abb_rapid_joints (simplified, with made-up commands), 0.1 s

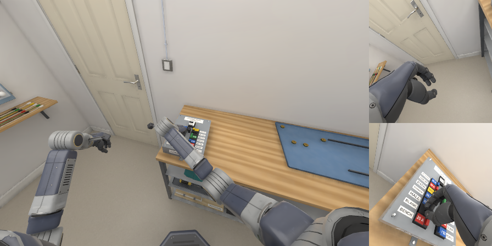R joints -24 48 -20 58 -20 -90 56, 595 11 95, -3 -11 -99, 93 -36 1, 4, tips 14 38 124, 24 55 125, 6 57 126, -10 43 56, -22 42 51. L joints 67 41 -55 97 32 -81 9, 513 382 139, 0 0 -100, -99 -17 0, 15, tips 15 -32 124, 24 -62 126, 6 -62 126, -10 -40 66, -22 -39 60. Torso joints 656. Base. Head -3 43. Camera 115 -3 672, 73 -4 -68, -5 -100 0
T_ROB_R: MoveAbsJ [-23.6,48.2,-19.9,57.9,-20.4,-89.5,55.8], v10, fine, tool0;
T_ROB_R: g_MoveTo 3.8;
T_ROB_R: Set_thumb [13.9,37.5,124.0];
T_ROB_R: Set_index [23.6,55.3,125.1];
T_ROB_R: Set_middle [6.2,57.3,125.7];
T_ROB_R: Set_ring [-9.9,43.1,55.9];
T_ROB_R: Set_little [-22.0,42.2,50.8];
T_ROB_L: MoveAbsJ [67.0,41.3,-55.4,97.4,31.6,-81.3,8.9], v10, fine, tool0;
T_ROB_L: g_MoveTo 14.6;
T_ROB_L: Set_thumb [14.8,-32.4,124.2];
T_ROB_L: Set_index [24.2,-62.1,125.7];
T_ROB_L: Set_middle [6.3,-62.0,125.7];
T_ROB_L: Set_ring [-10.2,-40.5,65.7];
T_ROB_L: Set_little [-21.7,-38.7,59.5];
Set_torso [655.6];
Set_base [0.0,0.0,0.0];
Set_head [-2.9,42.9];

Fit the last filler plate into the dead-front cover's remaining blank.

T_ROB_R: MoveAbsJ [-23.8,48.0,-20.0,57.1,-20.3,-89.1,56.0], v50, fine, tool0;
T_ROB_R: g_MoveTo 0.0;
T_ROB_R: Set_thumb [14.5,49.3,120.1];
T_ROB_R: Set_index [23.6,51.3,124.1];
T_ROB_R: Set_middle [5.7,50.2,122.2];
T_ROB_R: Set_ring [-10.1,42.5,55.7];
T_ROB_R: Set_little [-21.7,42.2,50.7];
T_ROB_L: MoveAbsJ [66.8,41.4,-55.3,97.1,31.6,-81.2,9.0], v20, fine, tool0;
T_ROB_L: g_MoveTo 15.0;
T_ROB_L: Set_thumb [14.8,-32.3,124.2];
T_ROB_L: Set_index [24.2,-62.0,125.7];
T_ROB_L: Set_little [-21.4,-38.7,59.7];
Set_base [0.0,-0.2,0.0];
